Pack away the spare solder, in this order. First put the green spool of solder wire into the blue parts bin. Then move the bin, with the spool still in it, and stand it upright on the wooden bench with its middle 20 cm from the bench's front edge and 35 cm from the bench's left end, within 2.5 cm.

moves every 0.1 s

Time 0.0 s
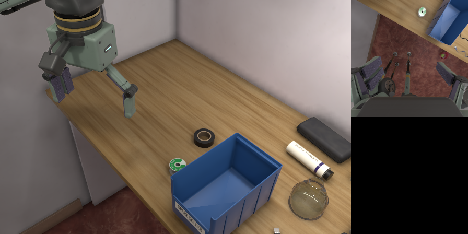C542 R467594363500600500592500461120e396577396

hold
R503505502500501500500
R507513506500502500500
R512525512500504500500
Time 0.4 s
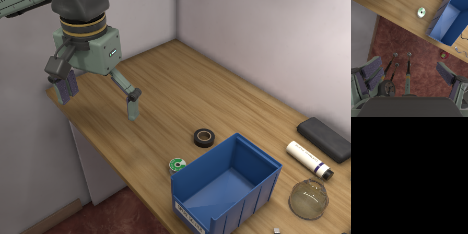C542 R469598365500600500591500459120e396579397

R517535517500505500460
R520540519500507500460
R521542520500509500460
R522544521500511500460e508524512
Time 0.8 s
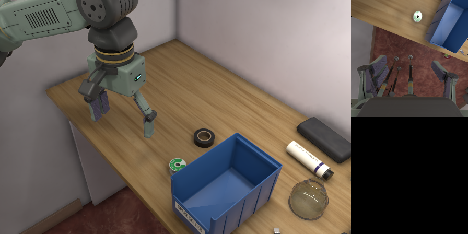C542 R477615373499600500586500449098e401589403

R523544521500511499465e501513506
R522543521501511499500e503512505
R522543522501512499500e508520508
R522543521500511499500e510522508
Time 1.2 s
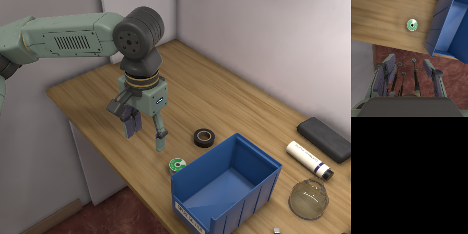C542 R487634382499600500576500435068e403596406

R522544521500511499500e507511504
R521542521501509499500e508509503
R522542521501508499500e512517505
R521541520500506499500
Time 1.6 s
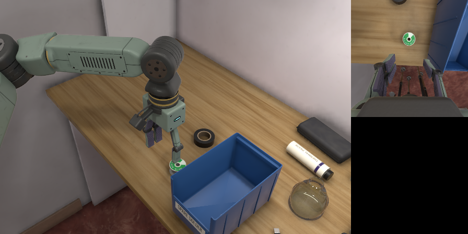C542 R496652390499600500567500425068e408603409

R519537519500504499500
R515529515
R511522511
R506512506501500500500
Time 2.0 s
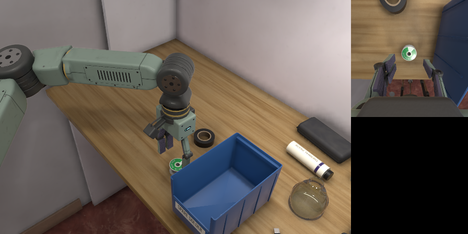C542 R501664396500600499565500424068e412610410

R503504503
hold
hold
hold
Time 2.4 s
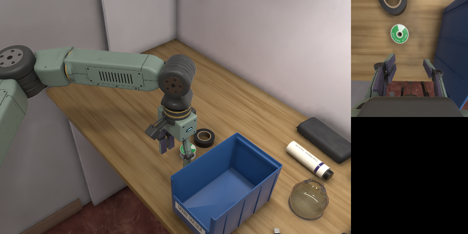C542 R502664396500600500565500424068e413611410

hold
R500500501
R504501508
R509502517
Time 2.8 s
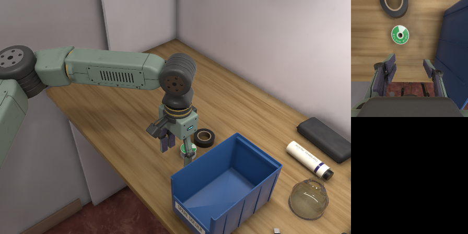C542 R503664399500600500565500424068e413611410

R514503525
R516504529
R514503525
R509502518
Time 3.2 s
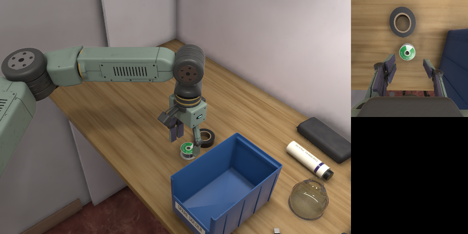C542 R509666409499600500565500424068e419612410

R504501509
hold
R501500500
hold
R500501500
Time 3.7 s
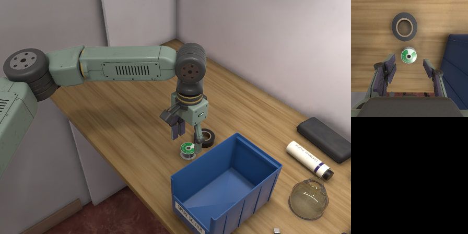C542 R509666411500600500565500424068e420612410

R501507502
R502514503
R503519503
R502520502500500500464
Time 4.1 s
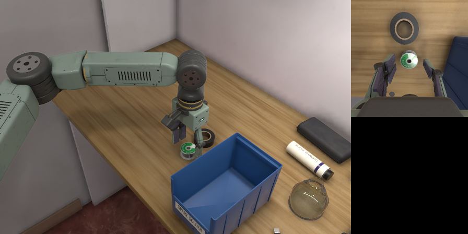C542 R510672412500600500565500424068e420615410

R501517502
R500513501
hold
hold
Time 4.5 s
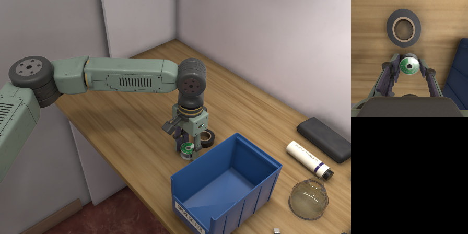C542 R510677412500600500565500424043e420618410

R500500500
hold
hold
R500498500
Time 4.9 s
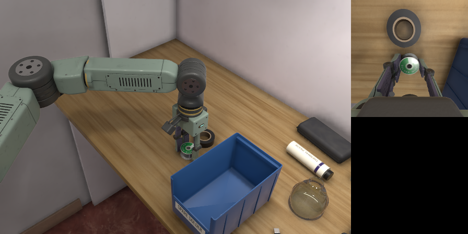C542 R510677412500600500565500424042e420618410

R500490500
R500481500
R500476500
R500477500
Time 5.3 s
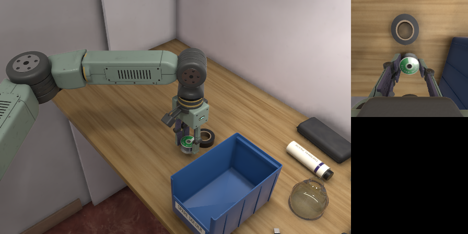C542 R510669412500600500565500424041e420614410

R500487500
R500495500
hold
hold
R500490499
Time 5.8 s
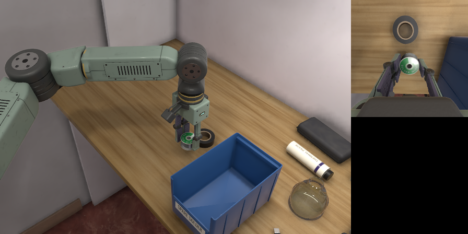C542 R510667412500600500565500424041e420613410

R501478499
R502463496
R504455491
R508452484
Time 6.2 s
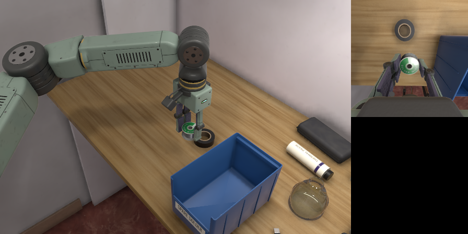C542 R511653410500600500565500424041e422606408

R512455476
R516464467
R518474460
R521484456
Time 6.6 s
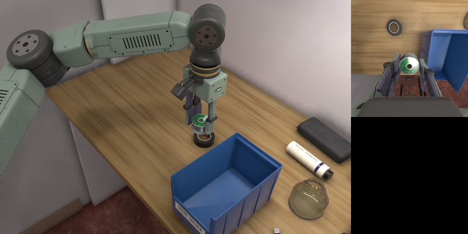C542 R517637397500600500565501424041e430597404

R522492453
R523501452
R522510454
R518525462
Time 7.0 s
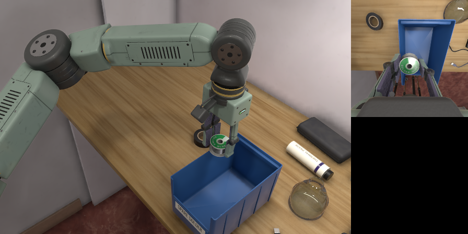C542 R527637378499600501565501424041e442595399

R513538473
R506548486
R502551495
R500549499
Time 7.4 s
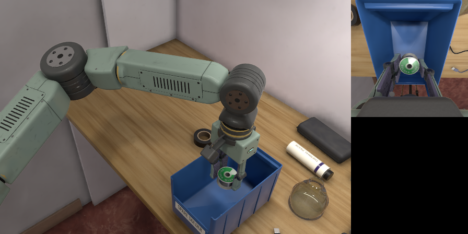C542 R530656370499600500565501424041e446604400

R500543500
R500535501
R500529501
R500522500
